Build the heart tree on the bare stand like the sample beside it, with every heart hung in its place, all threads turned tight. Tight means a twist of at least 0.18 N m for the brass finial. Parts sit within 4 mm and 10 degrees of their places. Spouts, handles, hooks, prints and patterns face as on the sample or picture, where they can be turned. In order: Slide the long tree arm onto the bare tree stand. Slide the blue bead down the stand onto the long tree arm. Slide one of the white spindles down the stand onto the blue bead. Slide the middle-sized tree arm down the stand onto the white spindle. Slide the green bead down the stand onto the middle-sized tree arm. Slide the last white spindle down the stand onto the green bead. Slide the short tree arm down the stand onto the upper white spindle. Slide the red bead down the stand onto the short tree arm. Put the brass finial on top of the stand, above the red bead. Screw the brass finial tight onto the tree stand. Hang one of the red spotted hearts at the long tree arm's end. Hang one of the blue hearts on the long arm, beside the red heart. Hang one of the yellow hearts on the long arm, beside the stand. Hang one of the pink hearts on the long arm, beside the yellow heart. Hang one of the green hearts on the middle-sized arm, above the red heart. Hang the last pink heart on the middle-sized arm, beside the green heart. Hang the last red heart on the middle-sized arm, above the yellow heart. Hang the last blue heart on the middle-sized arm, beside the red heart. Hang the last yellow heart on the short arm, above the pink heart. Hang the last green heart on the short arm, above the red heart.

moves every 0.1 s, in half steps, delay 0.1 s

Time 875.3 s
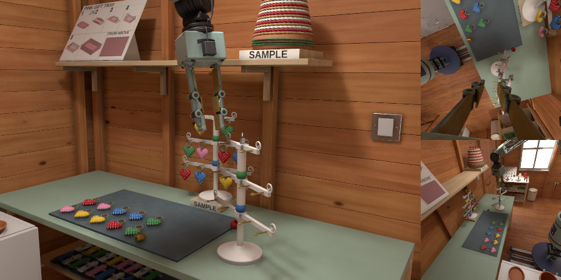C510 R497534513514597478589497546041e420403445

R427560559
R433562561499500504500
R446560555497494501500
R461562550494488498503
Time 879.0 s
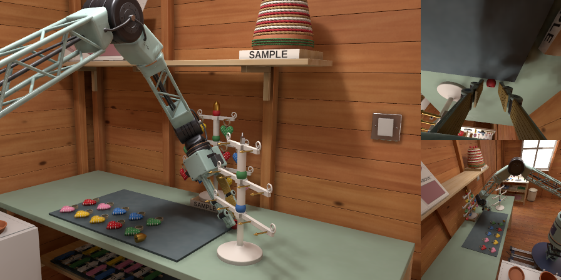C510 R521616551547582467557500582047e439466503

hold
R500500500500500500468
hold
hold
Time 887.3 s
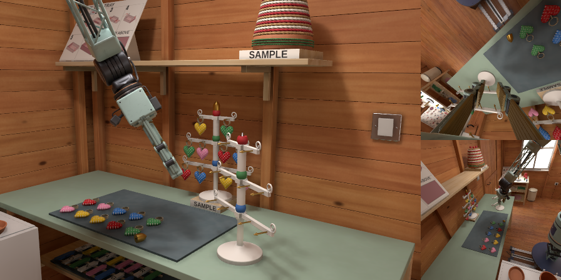C510 R472571518548587491485519597038e403405458

R454572503500472534500
R455570501500472534500
R452572502500472534500
R454572503500474534500
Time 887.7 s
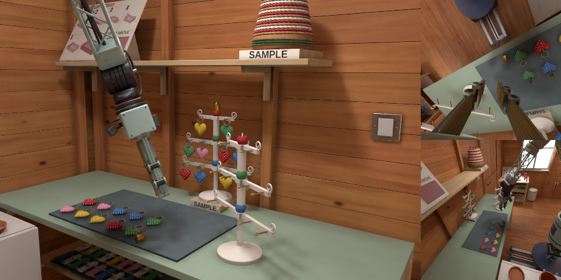C510 R463586519529596497462514592038e409408460

R457568501501474532500
R459564502499474532500
R461564501500476528500
R465562502501480526500
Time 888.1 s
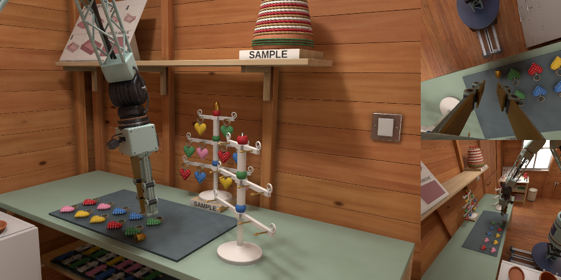C510 R454599519510599499444506583038e416414466

R474554501501486520500
R485542501501490515500
R494528500
R498516499
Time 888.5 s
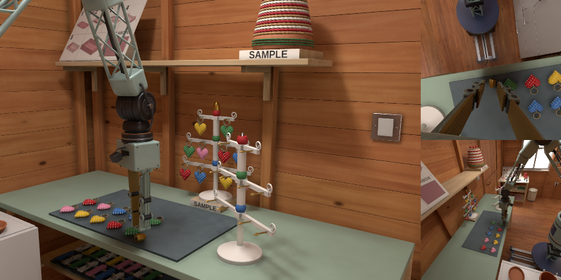C510 R450608519500600500438501578038e422420471

R497508501
hold
R500500500
hold
hold
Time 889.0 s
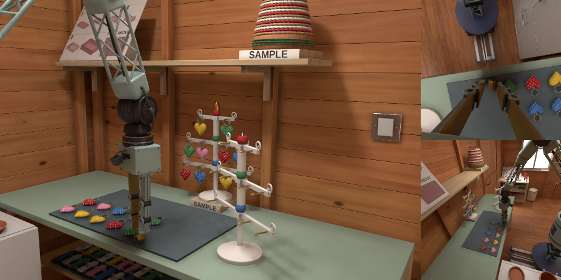C510 R450609519500600500438500578038e422420471

hold
R499510502
R499520502
R499534504
R497540503
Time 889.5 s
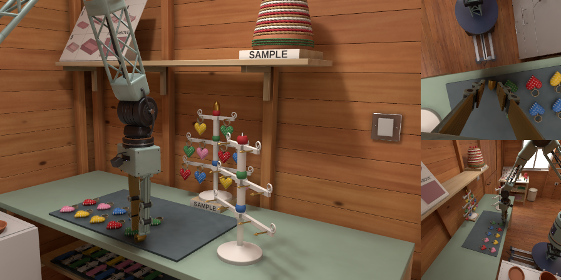C510 R450612519500600500438500578038e424423474

R497534501
R500520500
R501506498
R500504500
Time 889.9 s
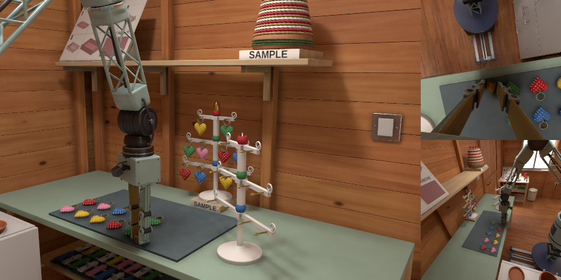C510 R450618520500600500438500578038e425426477

hold
R500500500500498500474
hold
R500500500500500500500
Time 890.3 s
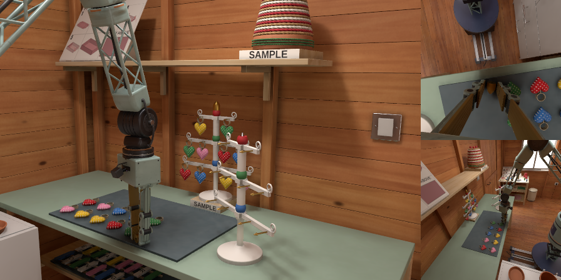C510 R449618520500600500437500578038e425426477

hold
hold
hold
hold
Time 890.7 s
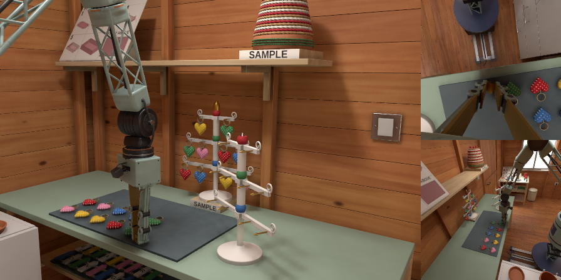C510 R450618520500600500437500578024e425426477

hold
R500492500
R500482500
R500464500
R503452499500502500500
R509438499507504498500
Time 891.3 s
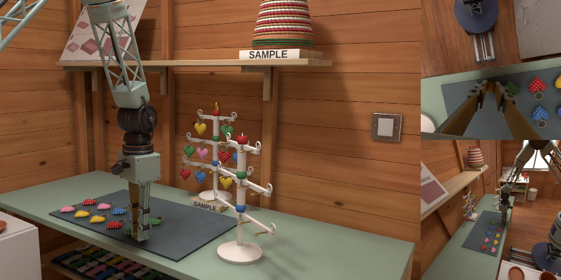C510 R450613520500600500437500578024e423422473

R518432498515508495500
R527428495525512490500
R534428493531514486500
R538428490530514483500
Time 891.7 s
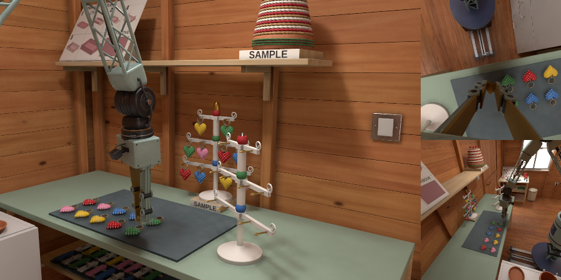C510 R454599519506599513443493582024e419410458

R539428493528514481500
R541432494527514478500
R541432494528514476500
R542432490526514475500
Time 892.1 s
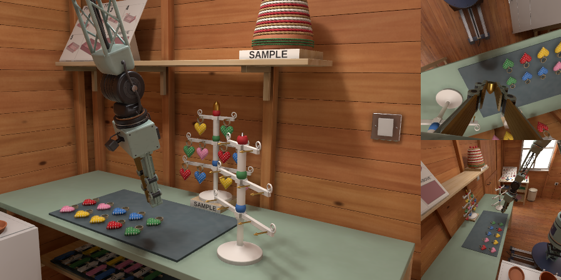C510 R461585518521592532449483584024e413400444

R543432486522512474500
R542432490520512473500
R541432492519514471500
R542432490517514470500
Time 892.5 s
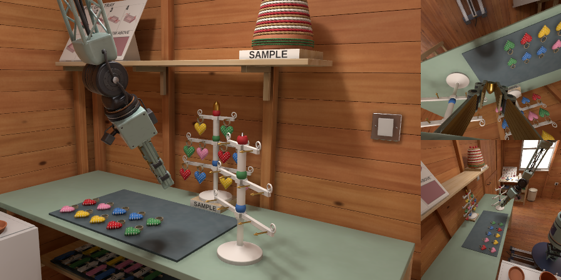C510 R470570516540581544453477585024e407395436

R539430491516512468500
R539430493514512467500
R538432495514514467500
R539432493512514466500
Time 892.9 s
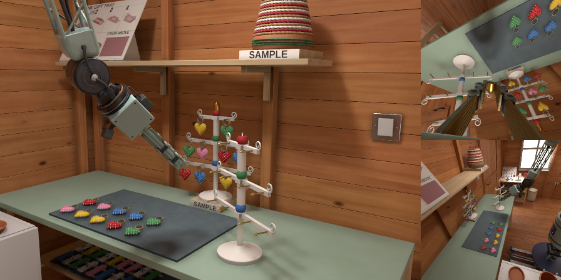C510 R478555514559565548455477586024e402393432

R539430493510514465500
R541430494510514465500
R541432494509516465500
R543438494507518464500
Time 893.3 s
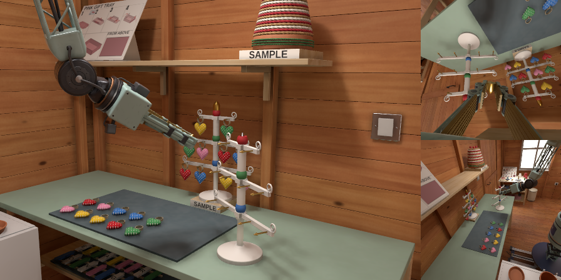C510 R486541512575547547458480588024e400393434

R547446494505518463500
R557462491503522463500
R564476489498522463500
R570492489496526464500
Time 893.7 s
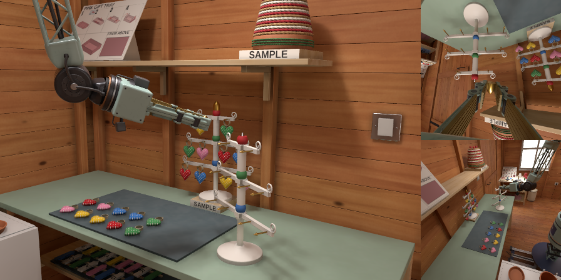C510 R497530510589527537465487593024e404398444

R575502487493528466500
R572508488495526468500
R566510488496524471500
R553508489497516480500
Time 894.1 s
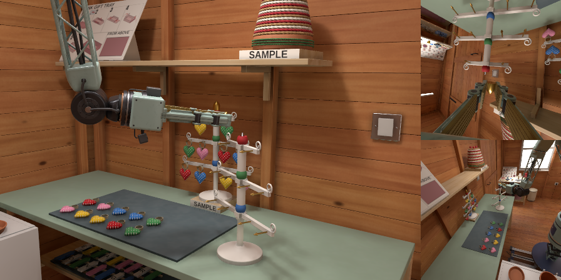C510 R512530506598508520480497598024e415411462

R543508494496508488500
R527504495
R515504499
R506502500500500500500
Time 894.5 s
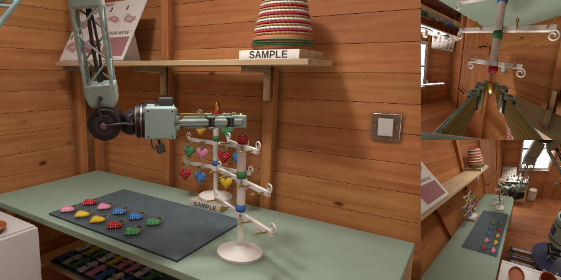C510 R519531505599501515485500599024e421416466

hold
hold
hold
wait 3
R501504498
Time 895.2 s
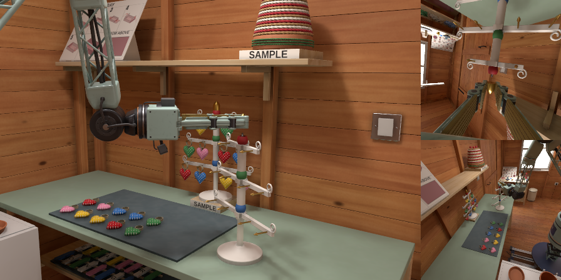C510 R520531505599501515485500599024e421416466

R499510497
R499516497501500498500
R498520499
R500518500
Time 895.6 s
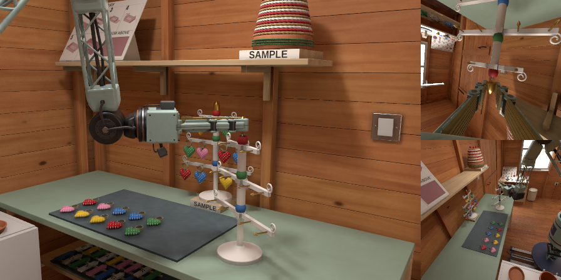C510 R520534505599500515485500599024e423419469

R500516500
R500512500
R500508500
hold
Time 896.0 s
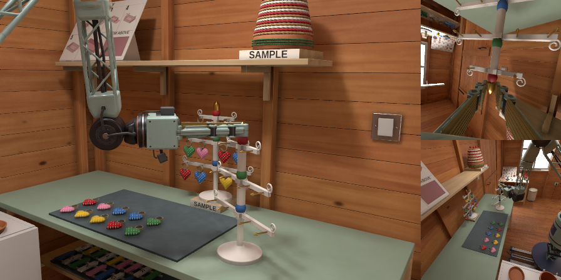C510 R520536505599499515485500599024e424421471

hold
R500502500500500500530
hold
hold
